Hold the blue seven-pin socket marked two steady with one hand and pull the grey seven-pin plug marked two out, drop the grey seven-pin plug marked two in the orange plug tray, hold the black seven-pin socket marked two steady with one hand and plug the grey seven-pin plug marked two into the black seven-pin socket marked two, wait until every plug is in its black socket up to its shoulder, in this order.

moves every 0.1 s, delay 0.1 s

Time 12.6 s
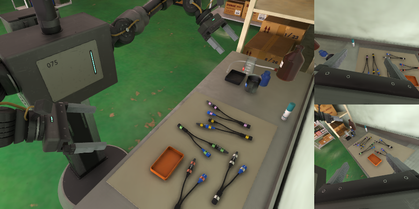C543 R462608343581545538537513408110e366607281 L573601442567553448435509425110e522576537

hold
B500500503
B502500511
B504500523
L501500501 B506500535
R502500501 B507500545
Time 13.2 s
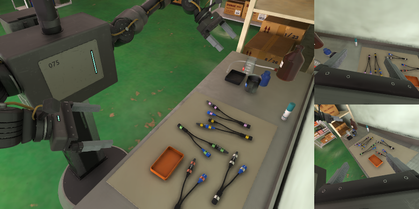C543 R467608345579545542541513410110e372607279 L573601449569553452439509422110e519576540

L500501502 B508500554
B509501561
R500500501 B511501568
B512501573
B513501578
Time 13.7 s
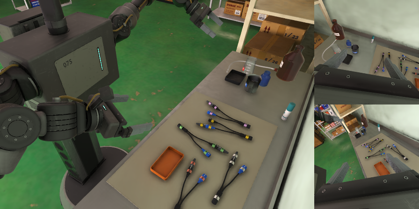C543 R489608359568545558560513421110e409607273 L569601483578553468457509410110e498577559

L500500501 B513501579
B513501579
B512501578
B512501576
B511501569
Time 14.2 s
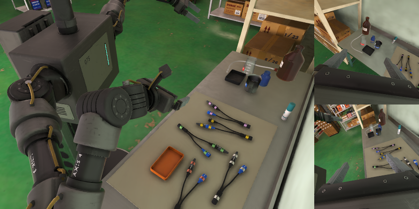C543 R513608383548545576580513442110e461607278 L553601526584553492485509401110e463577577

B510501564
B509501556
L500499500 B508501546
L500499499 B506500536
B504500525
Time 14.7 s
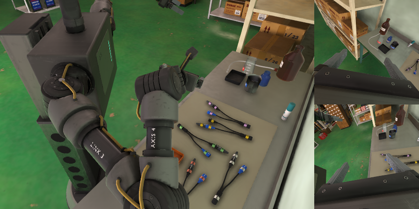C543 R525608404531545584591513460110e499607292 L534601552584553510507509401110e434577584

R499500498 L500500498 B502500514
L501499498
hold
R500499499
hold
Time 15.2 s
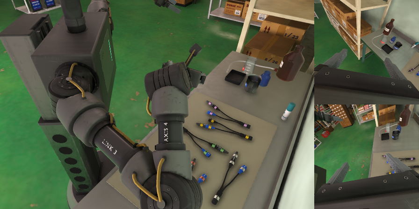C543 R526608408528545585592513463110e506607295 L531601556583553513510509401110e427575584

hold
hold
hold
R502502500499502502500 L502508498500503500500e500510502
R505505500498504504495 L505518495499506500500e498518504
R508508501496506506500 L509529493498508499500e494517503
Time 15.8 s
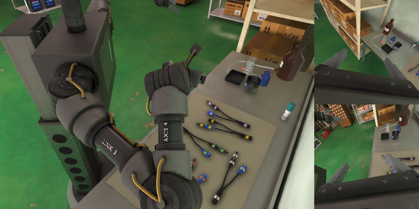C543 R527608407528545585592513462110e506606296 L531602555584554512509509401110e427577585

R510510501495507507490 L511535492498510499496e488509501
R512512500495508509500 L512542490498513499500e488507500
R513515500494510511495 L513548489497515499496
R514516500493511512500e511480512 L514552486497515499500
R515516501493512512496e509475513 L515552482497515499496
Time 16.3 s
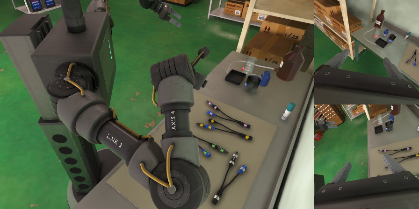C543 R532614408531556577583523449095e511602301 L537622550585553493489505401104e424583586

R515516501493512512500e508474513 L515548474497515499500
R514516500493512512495e509477514 L515543465498513500494
R514516499493512512500e508477515 L515534456499510501500
R514516499493511512496e507476516 L515524450500507502494
R514516499493511513500e507478516 L514514447500505503500
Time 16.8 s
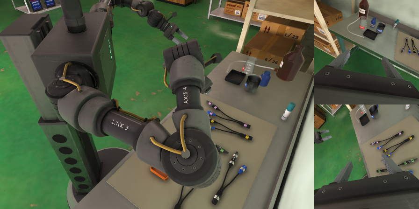C543 R540622408532572562564532430086e516590307 L545645535580552471466501406094e436597588

R513515500493511513495e508479520 L512505444501502503495
R513515500492512512500e509481520 L511501444501500503500
R513516499492512512496e508481522 L510500443502500503494
R513515500493511512500e506480521 L509500444502500504500
R513515500493511512495e506482521 L507500444502500504494
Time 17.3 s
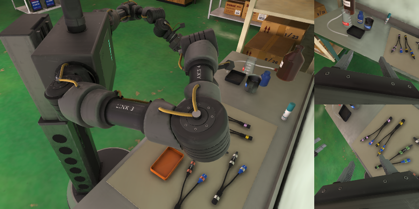C543 R547631408524586546539534415073e520580317 L550649506576557469462500408077e465616581

R512515500493512512500e506484523 L504501443502500503500e576493459
R512515500493512512496e506485525 L501503442502500503495e574474453
R512514500493511512500e506487527 L497504443502499504500e573458444
R512514500493511512495e506487527 L494505444502499504495e569448434
R512514499493511511500e506491528 L492507445502499504500e560441424
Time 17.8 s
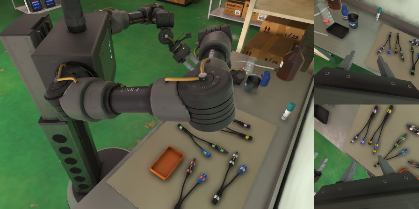C543 R554639408512594531513529405064e524571330 L552650476573561470462500408066e504609558

R512514500493512511496e507495530 L489507446501498503495e550436412
R511515500493512512500e507496533 L486508447501498503500e537435400
R511514501493511512495e505495535 L483509447502498504495e523439394
R512513501493511512500e505496538 L482511447502498504500e508447392
R512513501493511512494e504499540 L481510448501498504494e493455396
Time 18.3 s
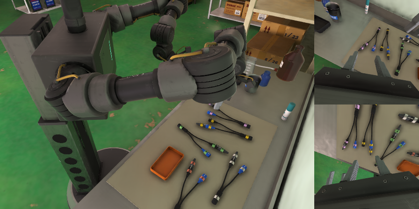C543 R560647408495598518488517402050e527568346 L545654448570566473463500407051e526578510

R511516501493511511500e505505541 L482512448501499504500e483465405
R510519502493511511494 L484515448501499504494e481483420
R505525503495509509500 L493521458e491507449
R500532503497505505500 L505529472500500502497
R497531502 L512530486
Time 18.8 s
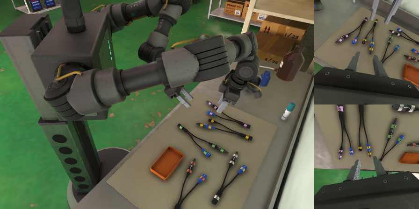C543 R565656409477597510467502406038e530573366 L538662422567570476466500406039e520566466

R497524502 L512523494e511527508
R497513501 L507513498e508520508
R498504501500500500497 Le504511505
hold
hold
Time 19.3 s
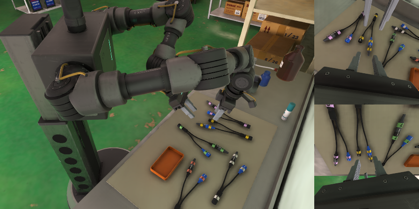C543 R564666409476597509466500406038e532579367 L542672418567571476466500406036e524577466

L500500500
hold
hold
hold
hold
R497507498500501500497 L504505496500500500497
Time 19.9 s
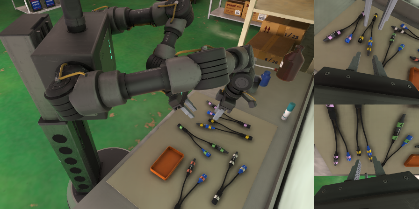C543 R564666409475597509466500406035e532579367 L542672418566571476465500406036e524577467

R495516497500501500494 L509510491500500500494e506519507
R493525495 L515515488500501500500e509530512
R492529495 L518517488e509533515
R492527498 L517517491e507529511
R494522501 L513514494
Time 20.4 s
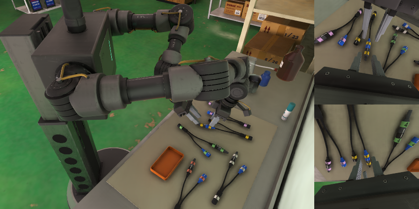C543 R561677408475596509465500406029e533585363 L548678413566571475465500406030e527588470

R495517502 L510511496
R496513501 L508508497
R498507501 L505505498
hold
R499500500
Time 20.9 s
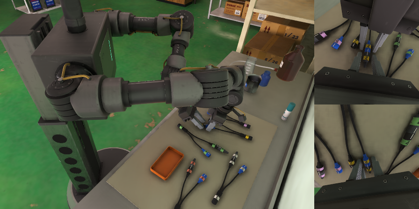C543 R559684408475597509465500406029e534591362 L553683411566571475465500406030e528594473

hold
R500500500500501500471 L500500500500500500470
hold
L500500500
hold
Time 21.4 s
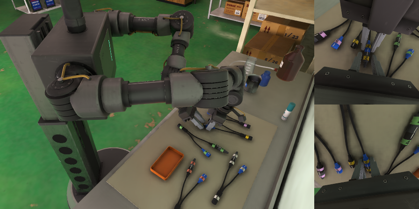C543 R559684408476597510464500407017e534591362 L553683411566571475465500406021e528594473

hold
hold
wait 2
L498499500
R500500500500500499500 L495499501
R500500500499500498500 L492500502500500501500
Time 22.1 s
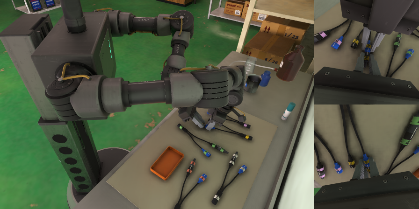C543 R559684408475596510464500407016e534591362 L553683411566571475465500406015e528594473

R501500499 L490500503
R503500498499500497500 L488499504501501502500
L486499505
R506500497499501496500 L484499505501500502500
L485499505
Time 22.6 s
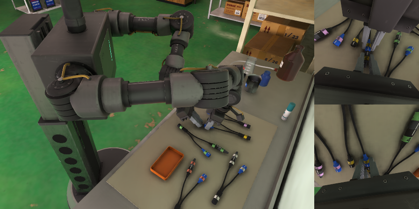C543 R558684409477597509465500406016e534591361 L550683412565571475464500407015e528594473

L491500502
L497501501
hold
hold
hold
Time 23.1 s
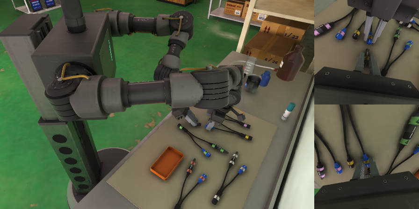C543 R559684408479597508464500407016e534590361 L545683414565572476465500406015e528594471

hold
R500500500500500500514 L498491501
R500500500500500500513 L496481501
L493469499500502500500
R500498500 L489464495500504501500
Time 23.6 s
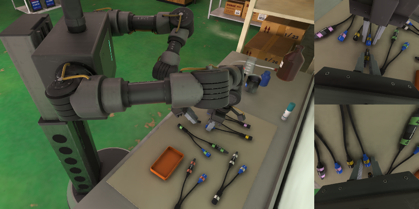C543 R559684408479597508464500407029e534590361 L544678414565572475464500407015e527591471

R501491500 L485472485500510500500
R504482500 L483486475500516500500
R508472502500502500500 L482495469500519500500e501501504
R512467507500506501504 L482498468499519500500
R514471513501510502500 L482499468499519500500
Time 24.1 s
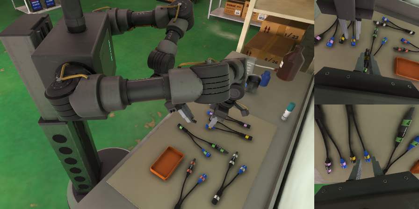C543 R561675409479597509462500407029e533586361 L536668403557572461443500418015e527583472

R514480517501512502505 L482499469499520500500
R511488515500510502500 L482500468499520500500
R507493511500507501500 L482500469499520500500
R503497505 L481499469499519500500
R501499501 L481499468499519500500
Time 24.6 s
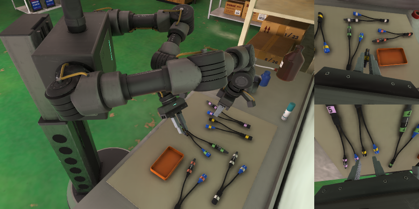C543 R567667416478597513447500415034e533583370 L526668387541572444419500442015e528589475

L481499468499520500500e500508497
L481499469499520500500
L481499470499520500500
L481500471499519500500
L483499473499517500500
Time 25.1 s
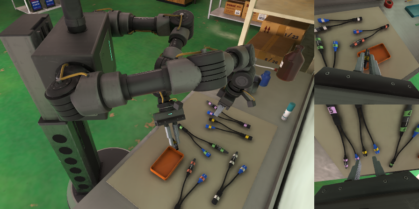C543 R567667415478597513447500415034e533583370 L516667371519571432404500473015e528593472

L485499477499515500500
L489499484500511500500
L492500489500508500500
L496500495
hold
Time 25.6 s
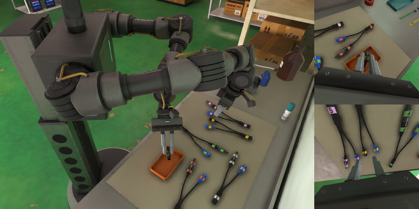C543 R567667415478597513447500415034e533583370 L510667362504571430400500494015e526595466

hold
hold
L500506499
L500513499
L500520498
L501524498
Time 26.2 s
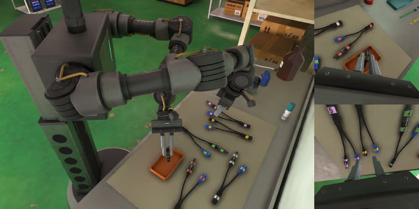C543 R567667415478597513447500415034e533583370 L510670361504571430400500494015e526598466

L500524499
L500519499
L500515500
L499510500
L500506501
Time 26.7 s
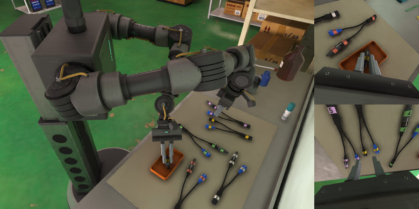C543 R567667415478597513447500415034e533583370 L510680361504571430400500494015e526607465

L500502500500500500515
L500500500
hold
hold
hold
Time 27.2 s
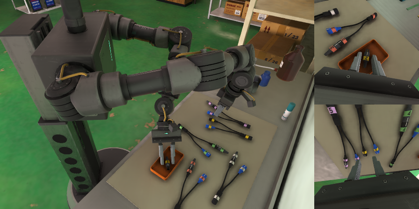C543 R567667415478597513447500415034e533583370 L510682361504571429400500494030e526608465

hold
L500499501
L500495505
L499491509
L499486514e504486512
L499484516500500500503e504482513
L499486514
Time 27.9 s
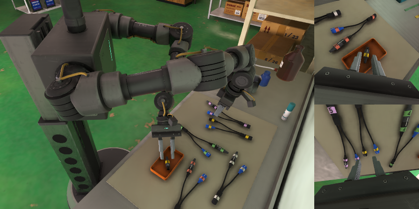C543 R567667415478597513447500415034e533583370 L510677365504571429400500494030e527605468

L498490510
L499495505
L500498501
hold
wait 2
R500507502500501500497 L500505495500500500497
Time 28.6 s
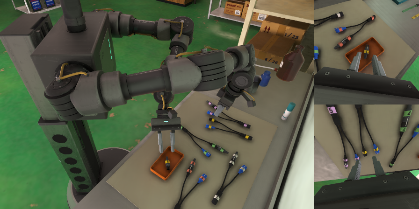C543 R567667415478597513447500415034e533583370 L510674369504571429400500494033e528600472

R499515504 L501511489
R498524505 L501515485
R498528506 L502514486
R497526505500501500500 L501512488
R496521504 L500510491
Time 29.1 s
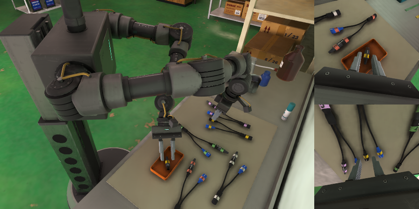C543 R566677418478597514447500415031e533589372 L510680363504571430400500494030e527605467

R496516503 L500505495
R497512502 L500501498
R498507501
hold
hold
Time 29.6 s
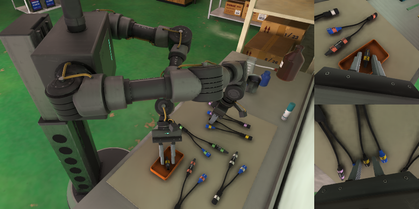C543 R565684419478597514446500416031e534595372 L510682361504571430400500494030e526607465

R500500500 L499500500500500500470
hold
L500500500
hold
hold
hold
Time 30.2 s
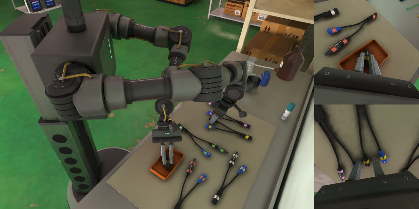C543 R565684419478597514446500416031e534595372 L510682361504571430400500494015e526607465

R500499500500500500469
hold
R500500500
hold
L500498500
L500491500
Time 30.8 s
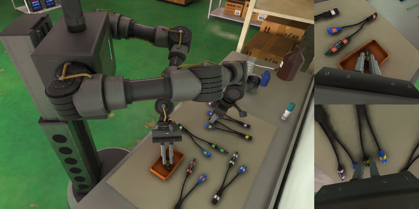C543 R565684419478597514446500416016e534595372 L510682361504571430400500494015e526607465

R500499500 L500482501
R499495500502500499500 L503472505500498500500
R499491499504500498500 L506467512500495500500
R499490499504499498500 L514475526500490500500
R499492500504499498500 L521489538500485501500
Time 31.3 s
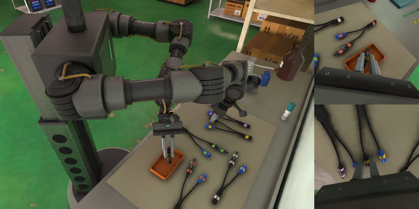C543 R565682419480597516446503416016e534593369 L511671363506571430400500491015e527599467

R499495501 L525498547499482501500e507493535
L526501548499481501500
R500500500 L525501547499481501500
L525501547500481501500
L525502547500481501500
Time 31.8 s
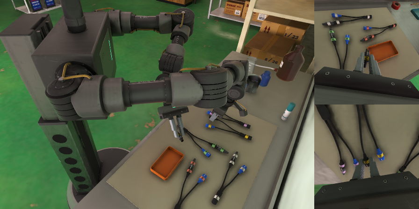C543 R565680419481596519447507416016e534592364 L524669386527570434408498461015e530595485

L525502547500481501500e499493528
L525502548500481501500e498491527
L525501548500481501500e498491525
L524501548499481501500e497491525
L524503547499481501500e496494524
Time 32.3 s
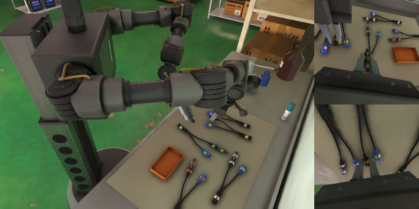C543 R565680418481596519447507416016e534592364 L537669411546570446427495432015e530592501

L526508539500484501500
L526516528500487501500
L523521510500492500500
L519520497
L514513491
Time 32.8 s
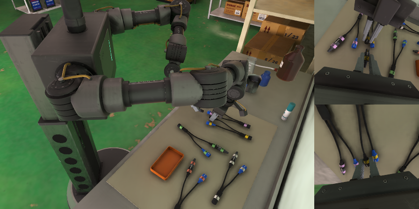C543 R565680419481596519447507416016e534593364 L551675427557571458447493416015e529595511

L511505492
hold
hold
hold
L500500500
